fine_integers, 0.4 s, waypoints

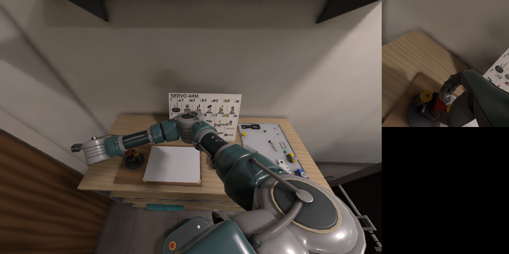R 552 85 139, 3 1 -100, 84 -53 2, 36, tips 15 22 124, 24 72 125, 6 72 125, -10 43 56, -22 42 51. Base. Head -29 50. Camera 122 -39 701, 56 -31 -77, -49 -87 0
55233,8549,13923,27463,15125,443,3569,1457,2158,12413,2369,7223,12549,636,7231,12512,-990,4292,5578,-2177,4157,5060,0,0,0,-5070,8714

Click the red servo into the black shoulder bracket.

55197,8553,13251,27460,15129,443,2100,1593,3771,12077,2265,6421,12404,620,6545,12359,-1002,4316,5567,-2104,4078,5128,2,4,1,-5058,8721
